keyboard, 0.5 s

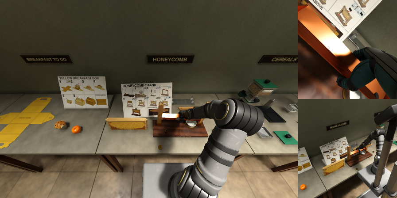R 245 688 465, -3 100 -7, 3 7 100, 29, tips 13 19 102, 19 66 103, 6 55 103. Base. Head 0 45. Camera 784, 0 71 71, 100 0 0

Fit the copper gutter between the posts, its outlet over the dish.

> z51 thumb 0 -22 2 index 0 19 0 middle -1 24 2
